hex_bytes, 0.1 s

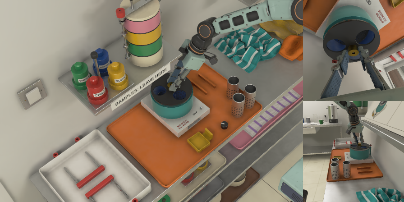R -15 1309 1120, -48 88 -8, 17 0 -99, 29. Base. Camera 1474, -6 78 62, 100 7 0

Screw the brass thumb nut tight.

8078108058D47DDA17CDA800800800
